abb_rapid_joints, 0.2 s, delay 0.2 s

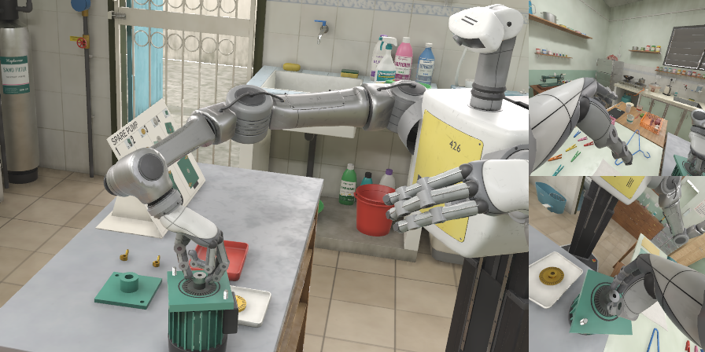R joints 89 22 -94 43 -42 96 59, 629 10 176, 0 0 -100, -90 43 0, 27, tips 15 29 134, 25 72 136, 7 72 136, -11 44 71. L joints 13 63 56 122 -96 90 -125, 434 414 489, 53 -58 -62, -84 -43 -32, 104, tips 9 10 133, 25 -112 135, 7 -113 135, -11 -113 131. Torso joints 735. Base. Camera 855 1054 818, -29 -88 -38, -96 29 6
T_ROB_R: MoveAbsJ [89.1,22.2,-93.7,42.7,-41.9,95.5,58.8], vmax, fine, tool0;
T_ROB_R: g_MoveTo 26.8;
T_ROB_R: Set_thumb [15.0,29.2,134.2];
T_ROB_R: Set_index [25.3,72.2,135.9];
T_ROB_R: Set_middle [7.0,72.1,135.7];
T_ROB_R: Set_ring [-10.9,43.6,71.1];
T_ROB_L: MoveAbsJ [12.8,63.2,56.3,122.5,-96.3,90.1,-124.6], vmax, fine, tool0;
T_ROB_L: g_MoveTo 103.7;
T_ROB_L: Set_thumb [8.8,9.9,133.1];
T_ROB_L: Set_index [24.9,-112.5,134.8];
T_ROB_L: Set_middle [6.5,-112.5,135.3];
T_ROB_L: Set_ring [-11.4,-113.2,131.3];
Set_torso [735.3];
Set_base [0.0,0.0,0.0];

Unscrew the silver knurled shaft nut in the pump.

T_ROB_R: MoveAbsJ [89.3,22.5,-93.7,43.5,-42.3,95.2,58.7], vmax, fine, tool0;
T_ROB_R: g_MoveTo 21.5;
T_ROB_R: Set_thumb [15.0,32.2,134.2];
T_ROB_R: Set_index [25.3,67.2,135.9];
T_ROB_R: Set_middle [7.1,68.1,135.7];
T_ROB_R: Set_ring [-10.9,43.1,71.5];
